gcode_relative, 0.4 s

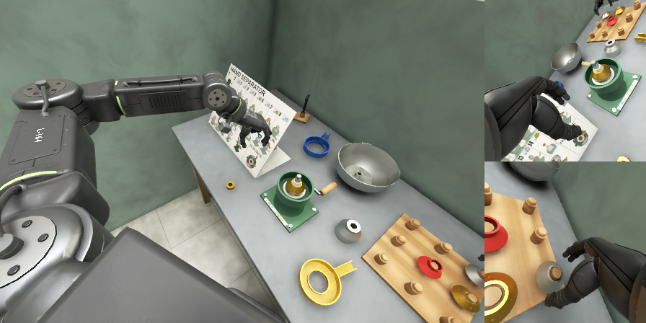R 516 -509 824, 0 0 -100, 98 20 0, 69, tips 13 -2 104, 20 80 105, 5 80 105, -8 34 55, -18 32 50. L 502 196 1001, 0 0 -100, -64 77 0, 46, tips 12 -10 105, 20 -68 105, 5 -69 105, -8 -34 55, -18 -33 50. Base. Head 28 50. Camera 121 35 1415, 56 30 -77, 47 -88 0

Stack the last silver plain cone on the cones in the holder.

T1 G91 G1 X2.8 Y3.4 Z-17.9 A0.0 B0.0 C0.0 S69.2
